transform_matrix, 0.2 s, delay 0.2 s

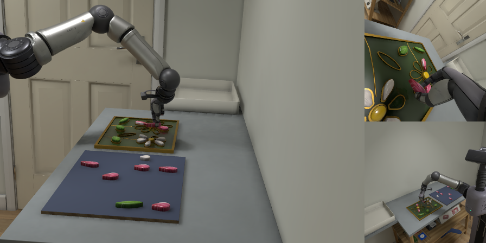R 406 -441 55, -1 0 -100, 73 68 0, 7, tips 13 25 104, 13 52 106, 6 38 53, -9 36 47. Base. Camera -894 -1115 520, 87 38 -30, 42 -91 5
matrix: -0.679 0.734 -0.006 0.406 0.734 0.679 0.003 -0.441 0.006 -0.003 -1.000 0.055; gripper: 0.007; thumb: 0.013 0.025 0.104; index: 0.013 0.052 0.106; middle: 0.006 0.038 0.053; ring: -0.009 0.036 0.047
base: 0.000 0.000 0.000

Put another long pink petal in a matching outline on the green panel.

matrix: -0.671 0.742 -0.001 0.505 0.742 0.671 -0.002 -0.434 -0.001 -0.002 -1.000 0.043; gripper: 0.000; thumb: 0.014 0.037 0.101; index: 0.015 0.041 0.102; middle: 0.006 0.038 0.052; ring: -0.009 0.035 0.047
